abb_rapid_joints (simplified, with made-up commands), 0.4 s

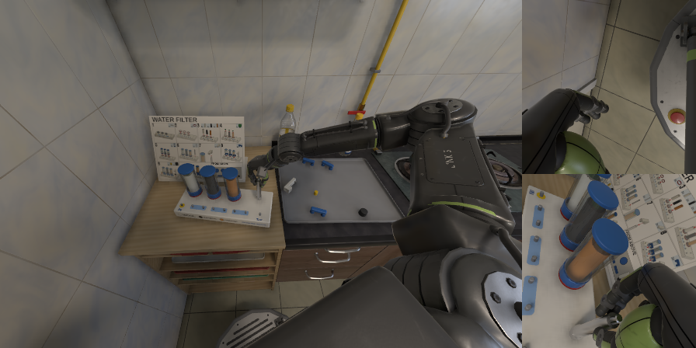R joints 104 56 -122 111 65 -38 42, 494 -210 967, -1 -1 -100, 89 45 -1, 13, tips 15 32 124, 24 57 126, 7 63 126, -10 40 66, -22 39 59. L joints 24 28 -123 60 58 -36 104, 28 256 493, -76 -24 -61, -39 -59 71, 96, tips 15 12 123, 21 -106 124, 4 -106 125, -13 -107 122, -28 -104 102. Torso joints 475. Base. Head -25 45. Camera 96 -35 1446, 64 -30 -71, -42 -91 0
T_ROB_R: MoveAbsJ [104.4,56.2,-121.8,111.5,64.9,-38.3,42.2], v10, fine, tool0;
T_ROB_R: g_MoveTo 12.7;
T_ROB_R: Set_thumb [15.1,32.0,124.3];
T_ROB_R: Set_index [23.6,56.9,125.8];
T_ROB_R: Set_middle [6.8,62.6,125.7];
T_ROB_R: Set_ring [-9.8,40.0,65.9];
T_ROB_R: Set_little [-21.5,38.8,59.5];
T_ROB_L: MoveAbsJ [24.1,28.2,-123.0,59.5,58.2,-36.2,103.6], v10, fine, tool0;
T_ROB_L: g_MoveTo 96.0;
T_ROB_L: Set_thumb [15.0,12.1,123.1];
T_ROB_L: Set_index [21.1,-105.7,124.2];
T_ROB_L: Set_middle [4.0,-106.2,125.3];
T_ROB_L: Set_ring [-12.5,-106.9,121.5];
T_ROB_L: Set_little [-28.1,-104.4,102.2];
Set_torso [475.1];
Set_base [0.0,0.0,0.0];
Set_head [-25.0,45.0];

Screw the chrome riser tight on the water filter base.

T_ROB_R: MoveAbsJ [99.9,50.2,-116.2,116.4,48.2,-63.8,86.4], v60, fine, tool0;
T_ROB_R: g_MoveTo 0.0;
T_ROB_R: Set_thumb [17.3,53.5,117.8];
T_ROB_R: Set_index [21.7,47.3,121.6];
T_ROB_R: Set_middle [5.7,52.4,121.5];
T_ROB_R: Set_ring [-9.8,40.0,62.9];
T_ROB_R: Set_little [-20.5,38.8,56.5];
T_ROB_L: MoveAbsJ [24.1,28.2,-122.9,59.4,58.3,-36.1,103.5], v10, fine, tool0;
Set_base [-0.1,0.1,0.0];
Set_head [-24.9,45.0];
